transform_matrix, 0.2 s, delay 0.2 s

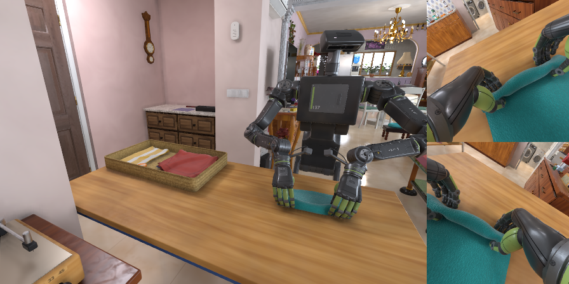R 567 -80 820, -1 24 -97, 99 11 2, 30, tips 15 24 125, 21 70 125, 4 69 125, -13 69 122, -27 72 109. L 553 61 820, 3 -27 -96, -100 -1 -3, 28, tips 15 -25 124, 21 -70 126, 4 -68 125, -12 -70 122, -28 -71 109. Base. Camera 1334 -21 1295, -85 -44 -31, -46 89 -1
right matrix: -0.107 0.994 -0.008 0.567 0.965 0.106 0.241 -0.080 0.241 0.018 -0.970 0.820; gripper: 0.030; thumb: 0.015 0.024 0.125; index: 0.021 0.070 0.125; middle: 0.004 0.069 0.125; ring: -0.013 0.069 0.122; little: -0.027 0.072 0.109
left matrix: 0.004 -0.999 0.034 0.553 -0.963 -0.013 -0.270 0.061 0.270 -0.032 -0.962 0.820; gripper: 0.028; thumb: 0.015 -0.025 0.124; index: 0.021 -0.070 0.126; middle: 0.004 -0.068 0.125; ring: -0.012 -0.070 0.122; little: -0.028 -0.071 0.109
base: 0.000 0.000 0.000

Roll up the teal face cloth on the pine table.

right matrix: -0.136 0.985 0.106 0.563 0.961 0.105 0.256 -0.081 0.241 0.136 -0.961 0.823; gripper: 0.008; thumb: 0.016 0.039 0.121; index: 0.021 0.061 0.123; middle: 0.004 0.065 0.124; ring: -0.013 0.063 0.122; little: -0.027 0.066 0.109
left matrix: -0.028 -0.989 0.148 0.551 -0.965 -0.012 -0.262 0.061 0.261 -0.150 -0.954 0.823; gripper: 0.016; thumb: 0.016 -0.036 0.122; index: 0.021 -0.062 0.124; middle: 0.004 -0.063 0.124; ring: -0.012 -0.062 0.122; little: -0.027 -0.064 0.109
